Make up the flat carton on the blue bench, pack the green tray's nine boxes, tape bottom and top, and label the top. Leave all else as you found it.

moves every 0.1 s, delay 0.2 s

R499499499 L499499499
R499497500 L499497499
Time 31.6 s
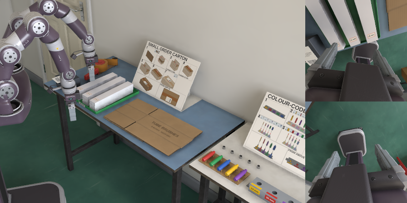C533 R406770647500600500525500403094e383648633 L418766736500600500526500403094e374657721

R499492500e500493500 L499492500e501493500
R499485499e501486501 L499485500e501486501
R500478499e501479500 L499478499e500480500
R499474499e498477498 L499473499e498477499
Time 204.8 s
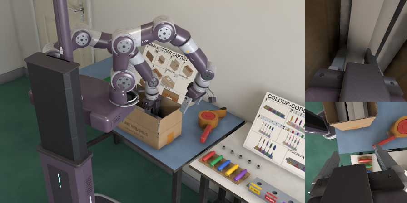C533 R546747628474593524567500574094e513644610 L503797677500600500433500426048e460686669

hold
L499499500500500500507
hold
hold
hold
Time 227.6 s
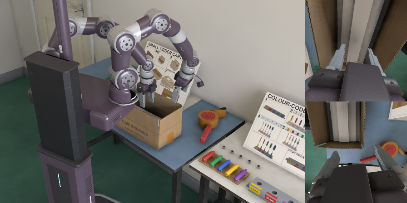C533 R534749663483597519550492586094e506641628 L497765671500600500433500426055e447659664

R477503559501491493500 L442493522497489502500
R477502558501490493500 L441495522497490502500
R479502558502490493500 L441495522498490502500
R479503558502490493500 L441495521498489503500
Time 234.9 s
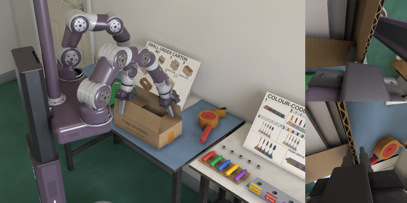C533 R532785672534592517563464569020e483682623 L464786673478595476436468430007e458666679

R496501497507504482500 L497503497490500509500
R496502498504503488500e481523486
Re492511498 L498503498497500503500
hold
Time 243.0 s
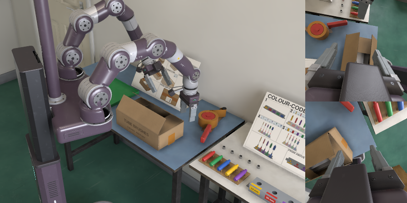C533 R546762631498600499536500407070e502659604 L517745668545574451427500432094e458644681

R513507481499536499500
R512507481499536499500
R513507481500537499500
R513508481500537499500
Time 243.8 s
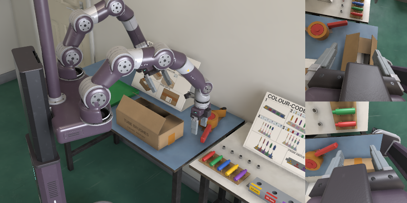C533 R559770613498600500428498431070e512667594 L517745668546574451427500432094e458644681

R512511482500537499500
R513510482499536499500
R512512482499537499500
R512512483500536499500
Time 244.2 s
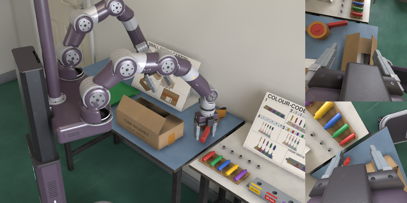C533 R565775606499600500402499479070e515673590 L517745668546574451427500432094e458644681

R512512483500536499500
R511513483499537499500
R511513483499537498500
R509511486500531498500
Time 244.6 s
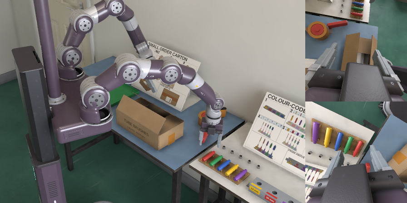C533 R570780598499600500406499533070e519680586 L517745668546574451427500432094e458644681

R505505492500518499500
hold
R499499500
hold
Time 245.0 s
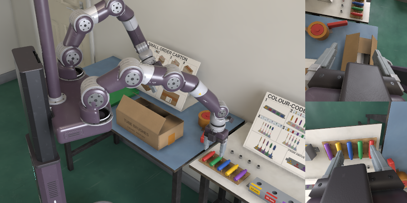C533 R574784593500600500424499566070e521683583 L517745668546574451427500432094e458644681

hold
hold
R499499501 L499500501
hold
R499499501 L499499501
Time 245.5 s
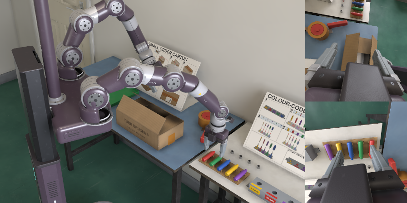C533 R574784593500600500424500565070e520684583 L517745668546574451427500432094e458644681

hold
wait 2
B503503506
B510509521
L500500502 B519517539
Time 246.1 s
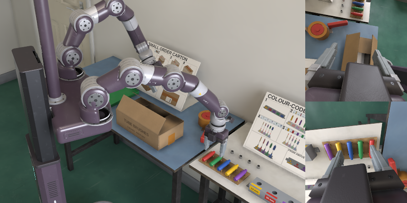C533 R574785594500600500424500565070e521684585 L517746669546574451427500432094e458644683

B525523552
B529528560
B529528562
B526525556
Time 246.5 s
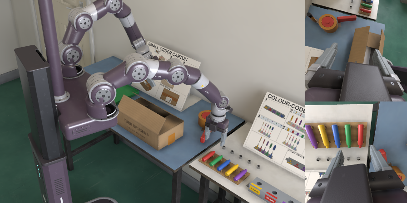C533 R578784618500600501418499557070e526684604 L514745687550574456434500425094e454644695

B520519543
B513512527
hold
hold
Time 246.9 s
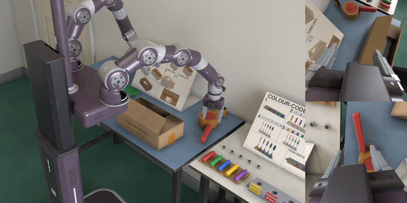C533 R579785660500600500410500543070e530683636 L505746718557574464447500415094e445644714

hold
hold
hold
hold
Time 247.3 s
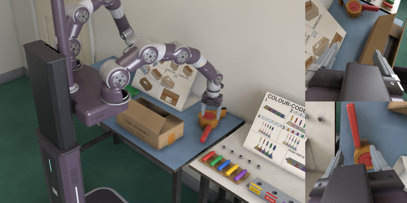C533 R579784664500600500409500541070e530683640 L504745720558574466449500414094e443644716

hold
hold
R497520498 Le498503498
R496541498
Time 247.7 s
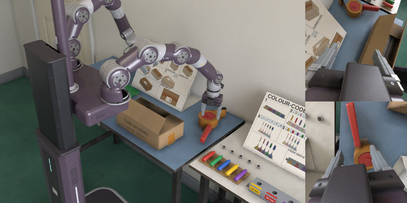C533 R579785664500600500409500541070e530684640 L504746721557574466449500414094e443644717

R497544498
R499534499
R498531499
R499527500
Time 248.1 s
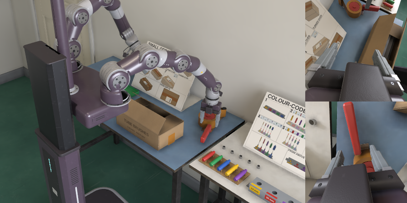C533 R578799664499600500409499541070e531698640 L504745721557574466449500414094e443644716

R499516500
R499505500
hold
hold
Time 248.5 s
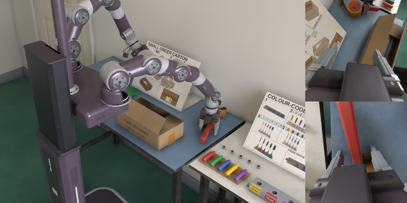C533 R578809663499600500409499541070e531706640 L504746720557574466449500414094e443644716

R499499500500500499460
R499499499500500500460
R499499499500500500460
R499499500500500500470
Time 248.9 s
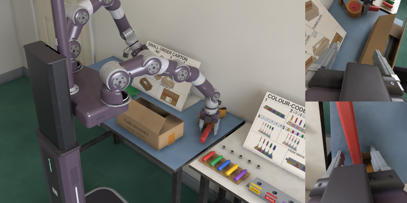C533 R578809664500600500409500541052e531706640 L504746720557574466449500414094e443644716

R499499500
hold
hold
R499484500 L497501501
R499470500 L496503502
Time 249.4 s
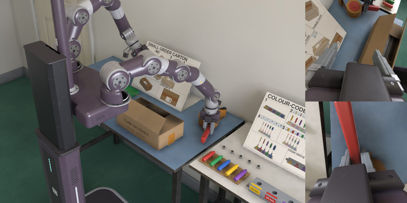C533 R578809663500600500409500541026e531706640 L504746720557574466449500414094e443644716

R501461501 L496502502
R499460500501500500500
R500460500
R500463498501499499500
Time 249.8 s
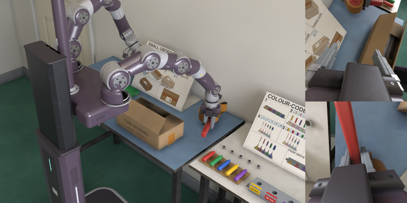C533 R578796663500600499409500541026e531693640 L503747721557574466449500414094e443645717

R498473490504491492500
R496481482507483484500
R496481478507480480500
R500477479504480480500
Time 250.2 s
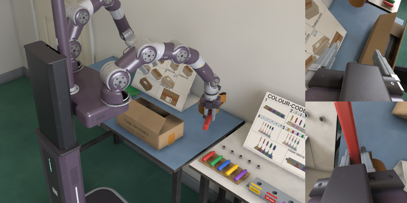C533 R578786661508600503406507532026e529681638 L503747721557574466449500414094e443645717

R505474484502480479500
R509471488500481477500 L499499500
R511469492499482476500
R512468496497482476500
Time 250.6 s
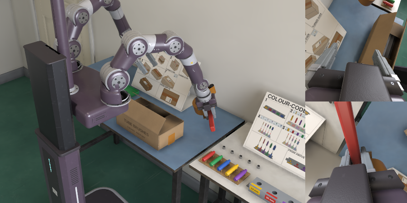C533 R579777652537592515407537504026e522667630 L503747721557574466449500414094e443645717

R513468499495483476500e485493492 Le501501500
R515466500494485475500
R515467501491488475500
R516466501488490474500
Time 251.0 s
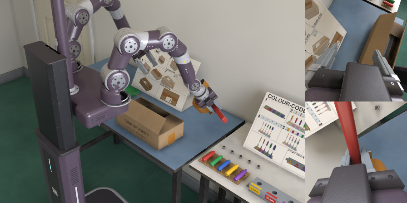C533 R585762650566572522432569474026e514661625 L503747721557574466449500414094e443645717

R516467502487491474500
R516467504488491475500
R515467506489488476500
R514468507490485477500
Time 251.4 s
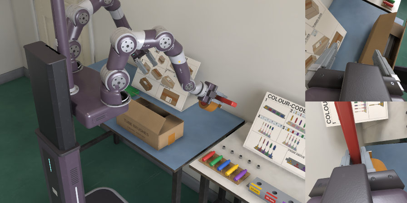C533 R593748650586547521467581451026e511661626 L503747721557574466449500414094e443645717

R513468508491482478500
R512469509491479481500
R512470510491477484500
R512472510490476486500
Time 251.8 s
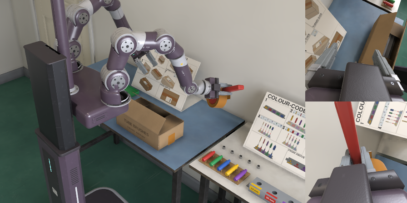C533 R599737653590525535503577436026e512662623 L503747721557574466449500414094e443645717

R512472510489475486500
R511472509488475486500
R510472509489475486500
R510472510490476485500
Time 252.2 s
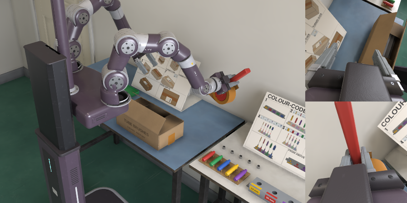C533 R604725658577515562542561433026e516662616 L503747721557574466449500414094e443645717

R511473510492478482500
R511474508495481482500
R506483504498488488500
R501492501
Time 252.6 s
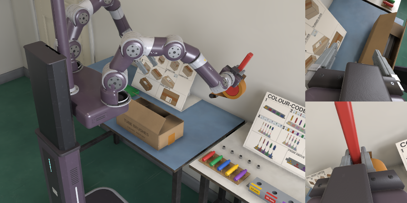C533 R609714663555509583575537446026e523664611 L503747721557574466449500414094e443645717

hold
hold
hold
hold
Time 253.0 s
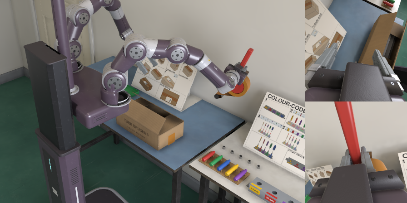C533 R610711663550507587581531451026e526666609 L503747721557574466449500414094e443645717

B498502498
B490509491
B480518482
B471526473
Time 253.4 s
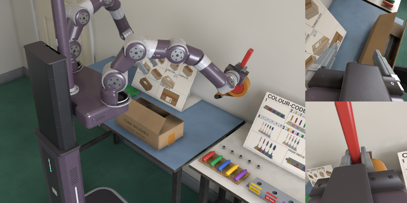C533 R610712661551507586581532450026e524666608 L503747720557575465448500415094e441645716

B464534466
B458539461
B455542457
B455542457
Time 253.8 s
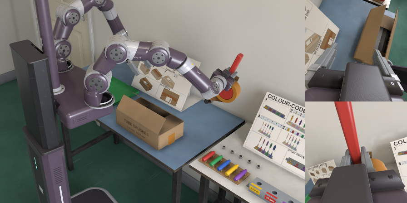C533 R590711644559507581576531443026e500665600 L489746713553574460440500420094e429645715

B458540460
B462536464
B469529470
B477521478
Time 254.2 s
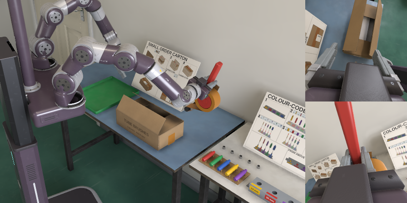C533 R568711627567507574569531435026e478666593 L475746707549574454431500427094e417645715

B487512488
hold
hold
hold
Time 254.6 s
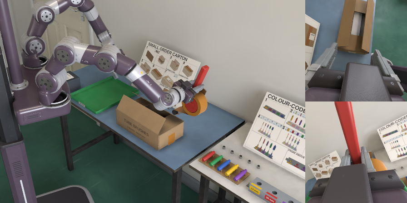C533 R555711620571507570565531431026e461666590 L467746704546574452428500431094e409645716

hold
hold
hold
hold
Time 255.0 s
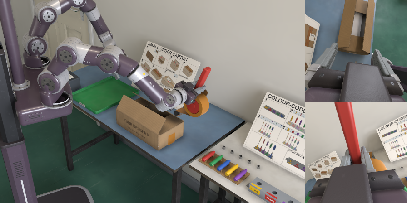C533 R557712620571507570565531431026e461666590 L469747704546574452428500431094e409645716

hold
hold
hold
R497499500 L498501500
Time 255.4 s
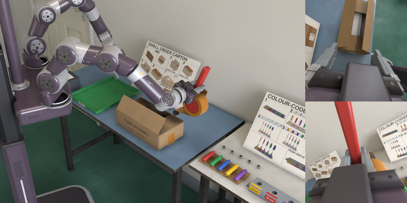C533 R557711620571507570565531431026e461666590 L469747704546574452428500431094e409645716

R497506500e501509500 L498507500e501509500
R498515501e501518500 L498516501e501518501
R499522501e501523500 L498523501e501523501
R499524501e502525500 L499525501e502525501
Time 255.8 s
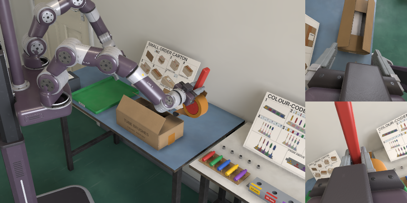C533 R556714620571507570565531431026e461667590 L468749704546574452428500431094e409647716

R498522500e501524500 L499524500e502524501
R498517500e500521500 L498519500e500521500
R498510500e499515501 L498511500e497515499
Re499508501
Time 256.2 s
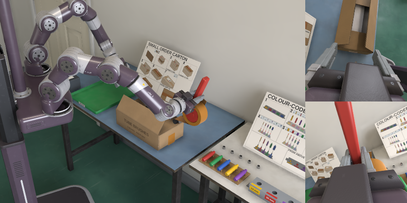C533 R557725620571507570565531431026e461678590 L469760704546574452428500431094e410657716

R498497501
hold
hold
hold
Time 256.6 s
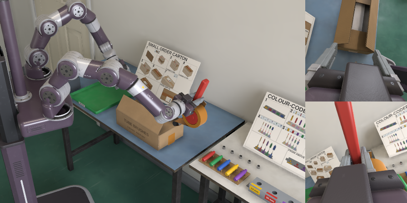C533 R556726620571507570565531431026e461682590 L468762704546574452428500431094e409660716

R503513496505501502500 L511504488496500496500
R508528492509501503500 L522509476491500492500
R511538490511501505500 L526512472490500491500
R510538489511502506500 L522514477492499491500
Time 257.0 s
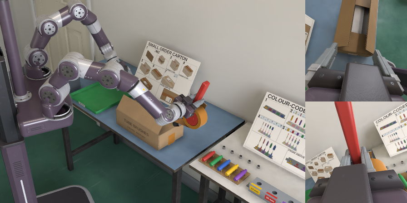C533 R557730619571505570564536432026e462684590 L472763701549571449428500431094e410662716

R507538490510502506500 L511518487495499494500
R504537492509501507500 L501522495
R503538494508501508500 L498525500
R503538495507501508500 L498527501
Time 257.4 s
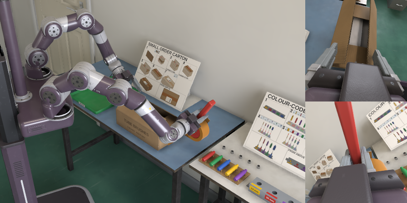C533 R563748614572500570560551438026e468701587 L480771693555561442428500431094e418673714

R500531498505501505500 L499525501
R496522503 L499524500
R492514507501500501500 L498520500
R489510510 L497517500
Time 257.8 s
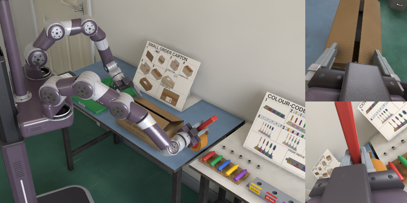C533 R563763613572500569555561443026e471718585 L480781693556560442428500431094e422684716

R488505512 L497513500
R489501512
R493499507
hold
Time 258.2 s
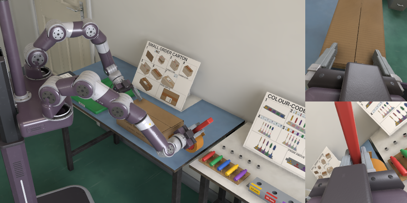C533 R559767617572500569555561443026e470718588 L480784693556559442428500431094e423687717

hold
R498498503
R497497504
R497491504
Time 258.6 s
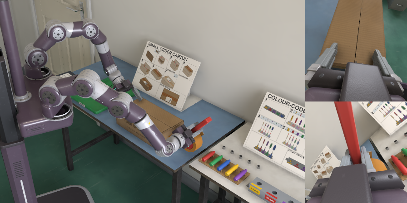C533 R559767618572500569555560442026e470717588 L480784693556559442428500431094e423687717

R497484504
R497480504
R497480504
R497480504
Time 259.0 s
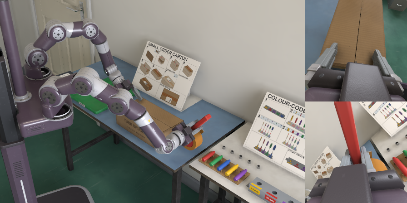C533 R558763618572500569555559442026e470714588 L480784693556559442428500431094e423687717

R496480504
R495480506502499501500
R494479507500499500500
R493479508499499499500
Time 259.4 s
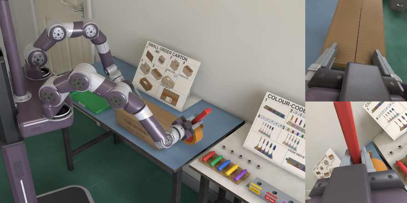C533 R558755618573500569556558441026e469706588 L480784693556559442428500431094e423687717

R493479509499499498500
R493482508497499496500
R492484509495499495500
R489488511495500494500
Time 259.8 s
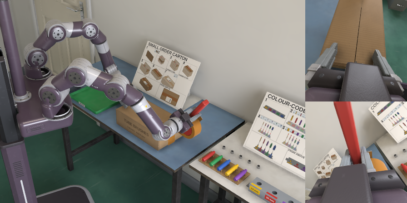C533 R555747622572500569558555439026e467698590 L480784693556559442428500431094e423687717

R487489514495500494500
R486493515494499494500
R487496514494499494500e491495507 Le503504498
R487500513494499494500
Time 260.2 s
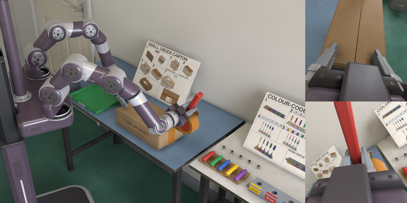C533 R550743626572500569562545435026e464692593 L480784693556559442428500431094e423687717

R487501514494499494500
R486500515494500494500
R484499516493500493500
R484498517492499493500
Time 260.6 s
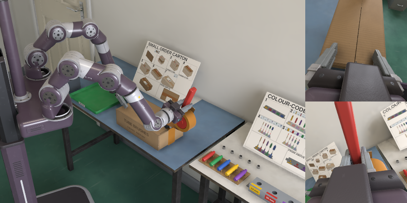C533 R545742632572500569565534432026e461689596 L480784693556559442428500431094e423687717

R484498517492499493500
R483499518492499493500
R483499519492499494500
R481500521493499494500
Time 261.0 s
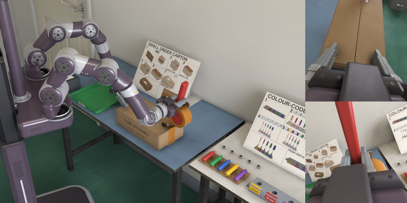C533 R539739638572499569568522430026e457685600 L480784693556559442428500431094e423687717

R478501523493500494500
R477502524494500495500
R477502524494499495500
R477502524494499495500
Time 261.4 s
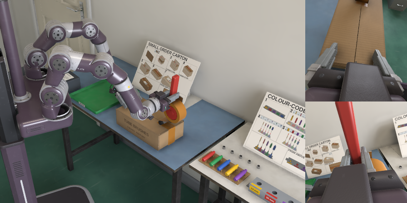C533 R530737647572499569569510428026e452681605 L480784693556559442428500431094e423687717

R477503524493499495500
R477504524493499494500
R477505524493499494500
R476506525493499495500
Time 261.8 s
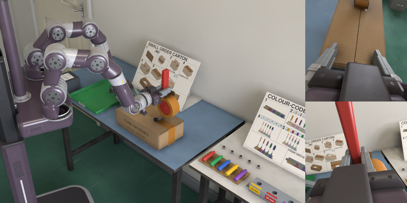C533 R521736657572499569569499428026e447678610 L480784693556559442428500431094e423687717

R476507525493499495500
R477508524493499495500
R477508523493499495500
R476508524493499496500
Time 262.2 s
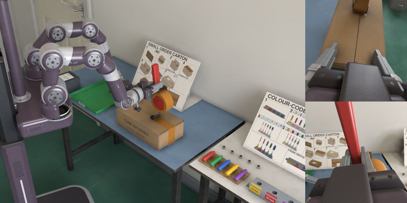C533 R512736666572499569568484429026e442676616 L479784693556559442428500431094e423687717

R477508524494500496500
R477508524495500496500
R479507522495499497500
R486506514
